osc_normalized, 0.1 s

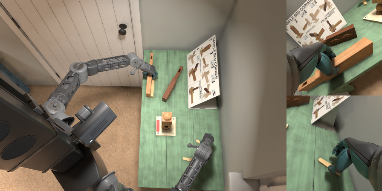R 615 -310 825, 0 0 -100, 96 29 0, 44, tips 15 17 124, 24 76 126, 6 77 125, -10 40 66. L 656 259 821, 0 0 -100, -69 73 0, 26, tips 15 -26 124, 23 -67 125, 5 -67 125, -10 -40 62. Base. Camera 173 -357 2442, 20 31 -93, 77 -64 -4

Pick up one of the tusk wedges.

[0.000, 0.000, 0.000, 0.000, 0.000, 0.000, 0.09, 0.000, 0.000, 0.000, 0.000, 0.000, 0.000, 0.000, 0.000, 0.000, 0.000, 0.000, 0.000, 0.001, -0.002, 0.066, 0.000, 0.000, 0.000, 0.76, 0.000, 0.000, 0.000, 0.000, 0.000, 0.000, 0.000, 0.000, 0.000, 0.000, 0.000, 0.000, 0.000, 0.000, 0.000]
